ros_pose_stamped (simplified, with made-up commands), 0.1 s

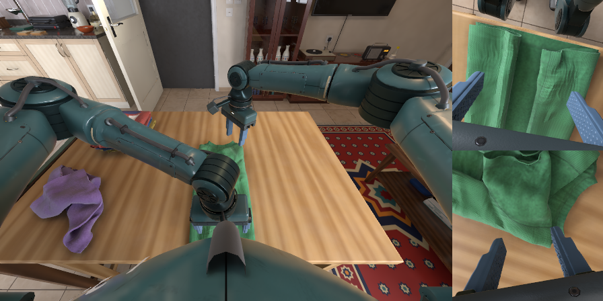R 550 -32 906, 1 5 -100, 79 62 4, 54. L 265 10 856, 0 -3 -100, 0 100 -3, 100. Base. Head 0 45. Camera 111 0 1279, 71 0 -71, 0 -100 0
right_pose: {position: {x: 0.5496, y: -0.0320, z: 0.9060}, orientation: {x: -0.437, y: -0.899, z: -0.026, w: 0.005}}
right_gripper: {position: 0.0544}
left_pose: {position: {x: 0.2650, y: 0.0097, z: 0.8563}, orientation: {x: -0.002, y: 1.000, z: -0.013, w: 0.002}}
left_gripper: {position: 0.0998}
base: {forward: 0.0000, left: 0.0000, turn_left: 0.000}
head: {pan: 0.000, tilt: 0.787}

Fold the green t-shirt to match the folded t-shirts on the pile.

right_pose: {position: {x: 0.5547, y: -0.0413, z: 0.9049}, orientation: {x: -0.495, y: -0.868, z: -0.034, w: 0.016}}
left_pose: {position: {x: 0.2650, y: 0.0095, z: 0.8483}, orientation: {x: -0.002, y: 1.000, z: -0.004, w: 0.002}}
base: {forward: 0.0000, left: -0.0001, turn_left: 0.000}
